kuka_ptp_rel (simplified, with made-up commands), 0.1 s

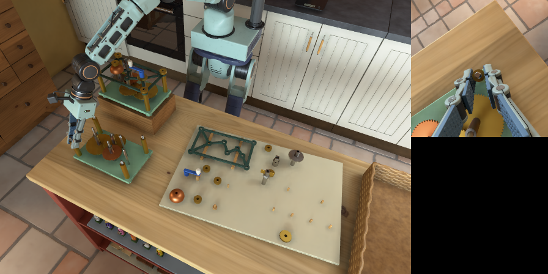R joints 9 59 -15 66 18 28 -7, 758 -229 923, 44 -18 -88, -35 -94 1, 17. Torso joints 402. Base. Camera 1120 446 1703, -58 -26 -77, -43 90 1

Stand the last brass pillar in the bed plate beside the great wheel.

PTP_REL {A1 0.00, A2 -0.05, A3 0.02, A4 0.12, A5 0.01, A6 -0.13, A7 -0.03}
GRIP(27.2)
